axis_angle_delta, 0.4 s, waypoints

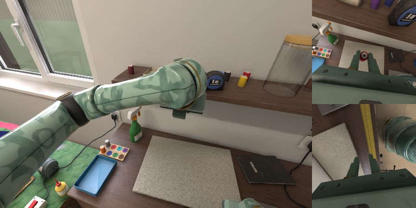R 316 -120 935, 24 1 -97, -97 -1 -24, 29. L 499 59 1210, 67 0 -74, 2 -100 1, 23. Base. Head 18 34. Camera 125 27 1476, 79 26 -56, 31 -95 0

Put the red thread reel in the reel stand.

right position: 0.0 0.0 0.0
left position: -0.5 12.9 -8.7; rotation: 0.03 0.01 1.00 12.8; gripper: 1.7
base: 0.0 0.0 0.0
head: -0.1 0.1
